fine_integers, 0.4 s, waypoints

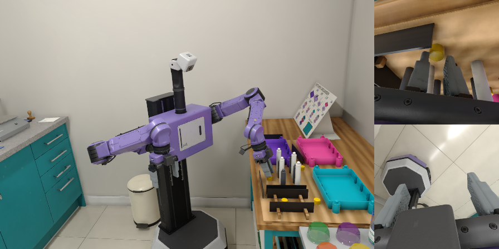R 400 -400 978, 0 0 -100, 0 -100 0, 94. L 580 60 865, 33 9 -94, -26 97 0, 25. Base. Camera 1222 -959 1550, -72 61 -33, 67 74 -9
40003,-40006,97800,-31378,-37,-2,9400,57983,5970,86543,-3644,27662,629,2491,0,0,0

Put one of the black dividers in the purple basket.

39956,-39991,97821,-31403,-18,-20,9400,51551,10447,92552,-4675,28099,625,2384,1,0,0
